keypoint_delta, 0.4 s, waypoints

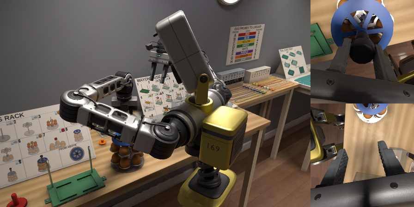R 9 344 1033, -21 94 -26, -78 0 62, 51. L -133 520 942, 0 100 0, 100 0 7, 36. Base. Camera 1617, 0 41 91, 100 0 0

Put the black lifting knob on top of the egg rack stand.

R499500500 L498506500478500464523500536 B500500500
